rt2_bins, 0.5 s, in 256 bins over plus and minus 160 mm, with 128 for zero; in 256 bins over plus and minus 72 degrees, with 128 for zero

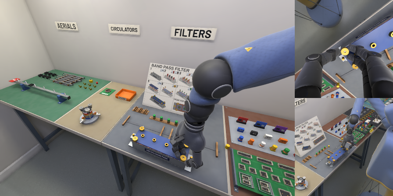R 464 -19 87, 0 0 -100, 70 71 0, 19, tips 0 -22 177, 15 20 178, -15 20 178. Camera 139 25 576, 78 27 -57, 32 -95 0

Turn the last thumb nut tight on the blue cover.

0 129 128 133 128 127 191 221 128 128 128 128 128 128 128 128 128
